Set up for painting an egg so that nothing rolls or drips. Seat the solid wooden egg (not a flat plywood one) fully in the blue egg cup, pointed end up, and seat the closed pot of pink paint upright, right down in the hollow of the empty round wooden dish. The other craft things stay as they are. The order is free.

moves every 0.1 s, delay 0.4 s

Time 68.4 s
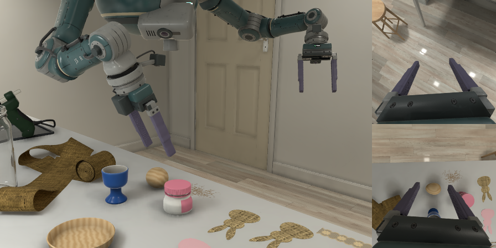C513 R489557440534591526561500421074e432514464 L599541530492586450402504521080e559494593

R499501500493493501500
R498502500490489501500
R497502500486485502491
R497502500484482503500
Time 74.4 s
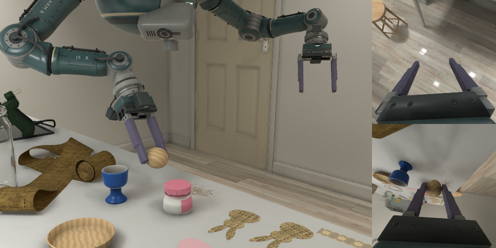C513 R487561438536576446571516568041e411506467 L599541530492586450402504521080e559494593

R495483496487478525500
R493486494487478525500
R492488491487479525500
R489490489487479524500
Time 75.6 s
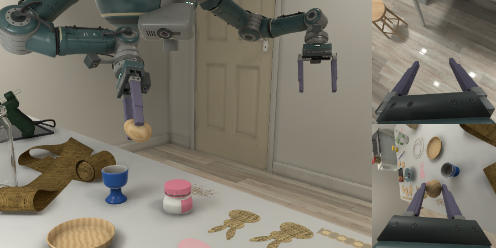C513 R476546428516567427452570553041e415496454 L599541530492586450402504521080e559494593

R491504490488479525500
R493505492488478525500
R495506494488479524500
R498506496488480523500
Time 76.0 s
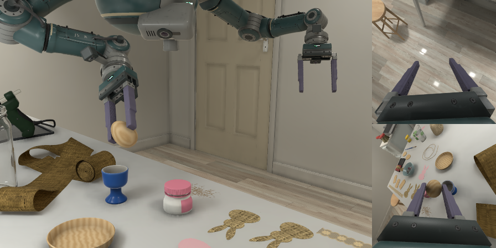C513 R472546423517558421419554522041e412492453 L599541530492586450402504521080e559494593

R500506498489482520500
R500505499491484517500
R500505500493488514500
R500503500496492509500
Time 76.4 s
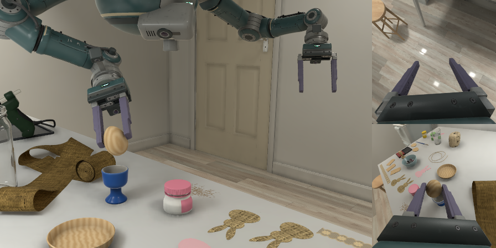C513 R469548420523551417404524488041e411490453 L599541530492586450402504521080e559494593

R501502500498495505500
hold
R500500500499499501500
hold
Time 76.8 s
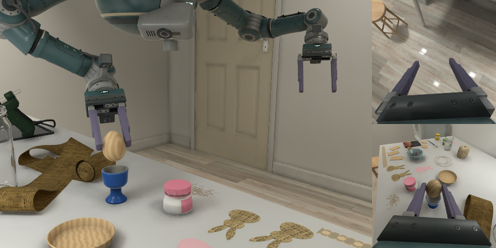C513 R470550420528547417405502469041e410490453 L599541530492586450402504521080e559494593

hold
R500506501
R500512501
R499518501
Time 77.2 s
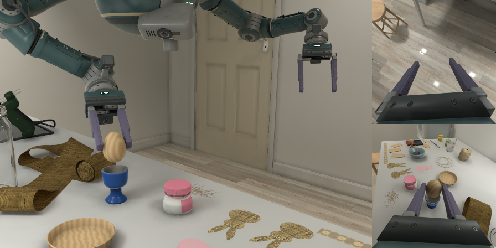C513 R470550420529547417406499467041e410490453 L599541530492586450402504521080e559494593

R499520500e507509501
R500516500
R501510500
R500505500
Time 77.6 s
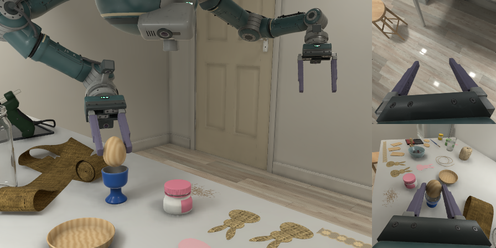C513 R469555420529547417406500467041e411493454 L599541530492586450402504521080e559494593

R499503500500500500517
R500501500
hold
hold
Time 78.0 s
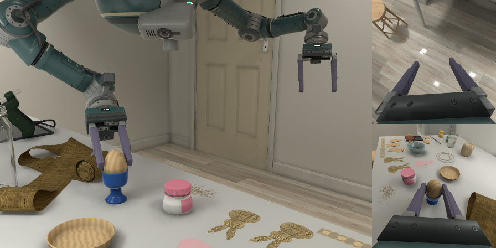C513 R469560420529547417406500467041e413495454 L599541530492586450402504521080e559494593

hold
hold
hold
hold
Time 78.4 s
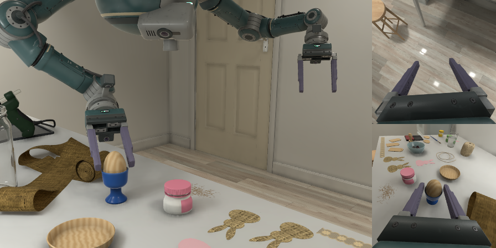C513 R469560420529547417406500467058e413495454 L599541530492586450402504521080e559494593

R500495501
R499489502500500500518
R499478503501499501500
R502470504503497502500
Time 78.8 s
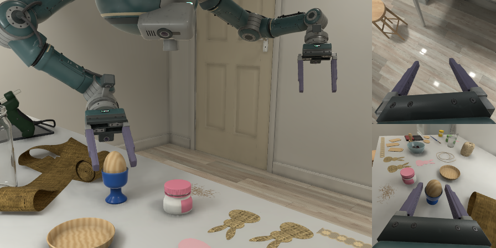C513 R469560420529547417406500467058e413495454 L599541530492586450402504521080e559494593

R509468501506492505500
R519471496509488507500
R531479489511485509500
R541489484512484509500
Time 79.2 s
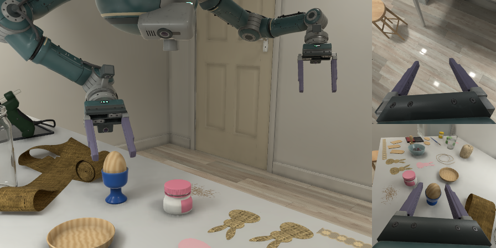C513 R469552421530549418406499465061e410490453 L599541530492586450402504521080e559494593

R546499480513483509500
R545507481513483509500
R537517485513483509500
R526526491513484509500
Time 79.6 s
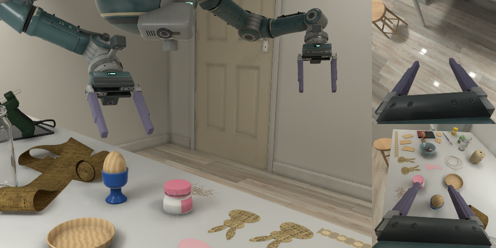C513 R481543418537564432415494448076e410480449 L599541530492586450402504521080e559494593

R515530497513484510500
R507528501512484509500
R501520503509488507500
R499513503506492504500
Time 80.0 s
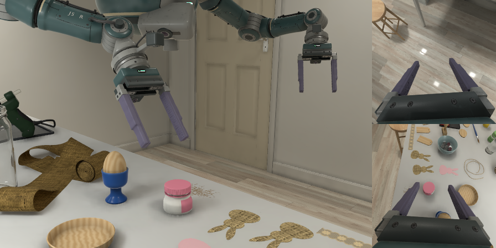C513 R496549411541579455430496429076e419482444 L599541530492586450402504521080e559494593

R500506502503496502500
hold
hold
R500506500500499500500
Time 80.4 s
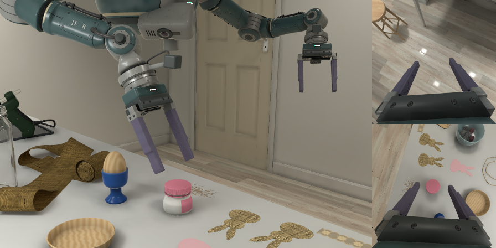C513 R498557411540588473444500417076e425484442 L599541530492586450402504521080e559494593

R501513499500497500491
R503523499500496501500
R504529498500496501500
R505528498500496500500
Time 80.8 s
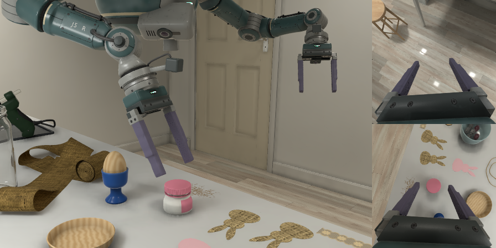C513 R498559411540588474445500417076e425484442 L599541530492586450402504521080e559494593

R503523498500495500500
R501516499500496500497
R500510500500497500491
R500505500
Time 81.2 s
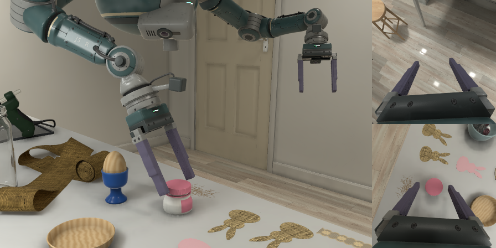C513 R500569411540589477450500413068e430489443 L599541530492586450402504521080e559494593

R501502500500499500491
hold
R501499500500500500491
hold
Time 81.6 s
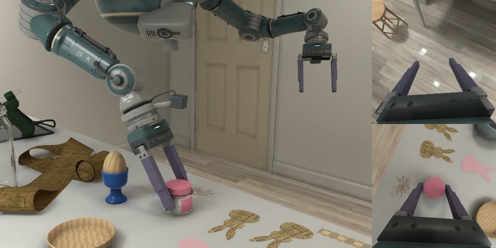C513 R500574411541589479454500411058e433491444 L599541530492586450402504521080e559494593

hold
hold
R500494500
R499488499
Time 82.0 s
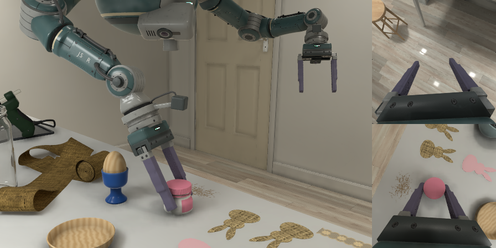C513 R500574411541589479454500411050e433491444 L599541530492586450402504521080e559494593

R493481493500504500500
R484477486500508500500
R472481476500511500500
R462488468500514500500
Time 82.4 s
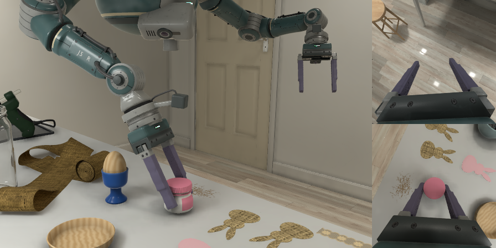C513 R500572411541589479454500411050e432490443 L599541530492586450402504521080e559494593

R456494463500516500500
R455498462499517500500
R457500463499517500500
R460501466499517500500
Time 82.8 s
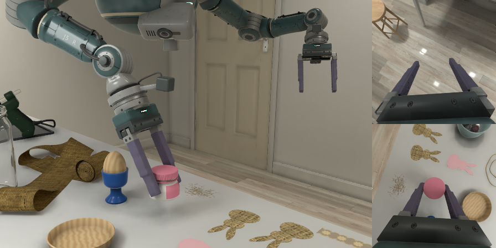C513 R490564402538589473442500419050e425485443 L599541530492586450402504521080e559494593

R467501472500516500500
R473501478500515500500
R482503485500513500500
R490504492499509500500
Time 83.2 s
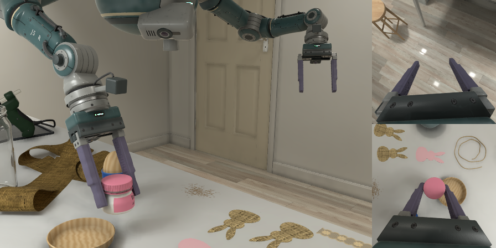C513 R472564387531588464424500435050e421483444 L599541530492586450402504521080e559494593

R497503496
R499501499
hold
hold
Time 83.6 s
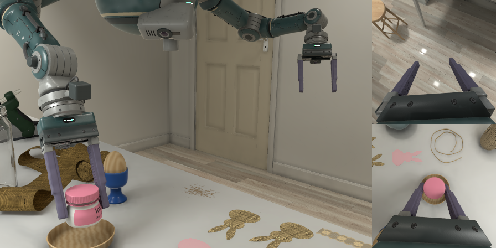C513 R464565380524588459414500450050e422484444 L599541530492586450402504521080e559494593

hold
R499504500
R499509500
R499515501
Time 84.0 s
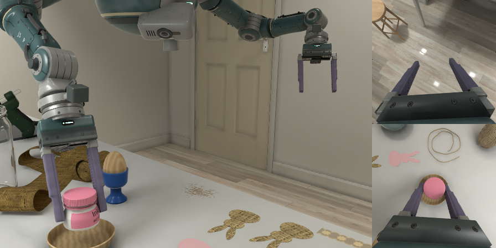C513 R464565380524588459413500450050e422484444 L599541530492586450402504521080e559494593

R499516501
R499513501
R500508500
R500504500
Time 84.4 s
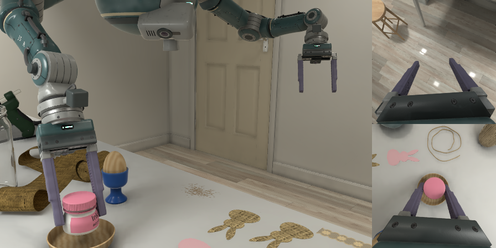C513 R464569380524588459413500450050e424486444 L599541530492586450402504521080e559494593

R500503500500501500514
hold
hold
hold
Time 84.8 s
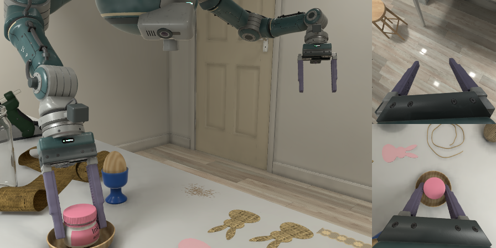C513 R464573380524588459413500450050e425488444 L599541530492586450402504521080e559494593

hold
hold
hold
hold
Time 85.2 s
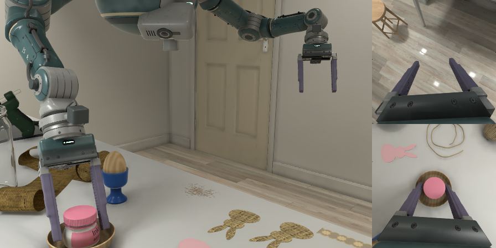C513 R464573380523588459413500451064e426489444 L599541530492586450402504521080e559494593

R499494501
R498485503500500500516
R497471506
R495460509
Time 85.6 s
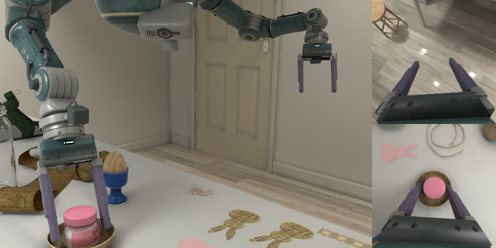C513 R464573380523588459413500451064e426489444 L599541530492586450402504521080e559494593

R493455512
R492457514
R494467512
R496479508
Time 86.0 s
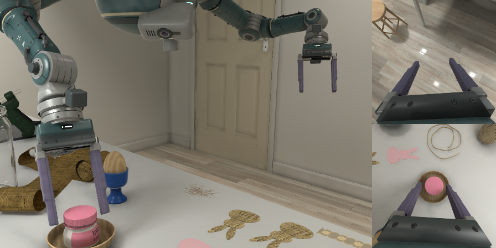C513 R462563383523588458413500451064e418481444 L599541530492586450402504521080e559494593

R499490504501499500500
hold
R500500500
hold
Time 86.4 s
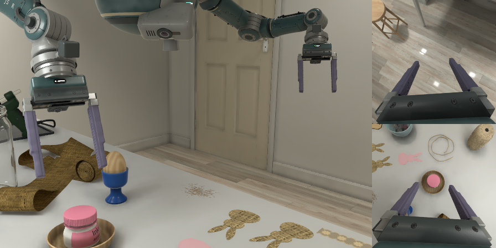C513 R460549387523588458413500451080e410472447 L599541530492586450402504521080e559494593

hold
hold
hold
hold
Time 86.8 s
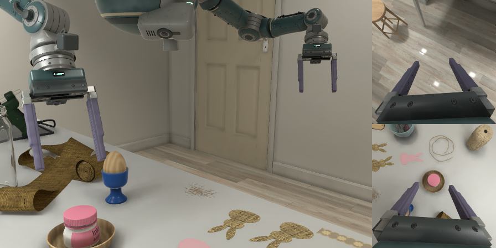C513 R459548388524588459413500450080e409472447 L599541530492586450402504521080e559494593

hold
hold
hold
hold
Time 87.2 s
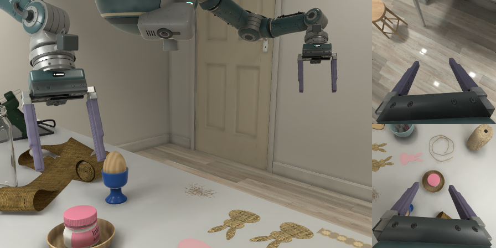C513 R459548388524588459413500450080e409472447 L599541530492586450402504521080e559494593

hold
hold
hold
hold
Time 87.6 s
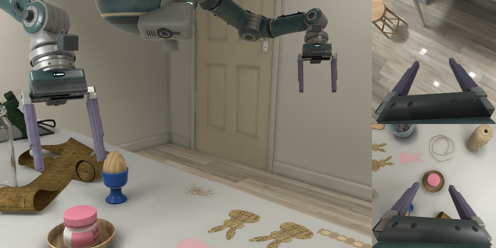C513 R459548388524588459413500450080e409472447 L599541530492586450402504521080e559494593

hold
hold
hold
hold
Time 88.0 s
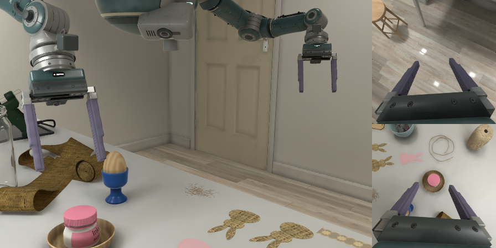C513 R459548388524588459413500450080e409472447 L599541530492586450402504521080e559494593

done
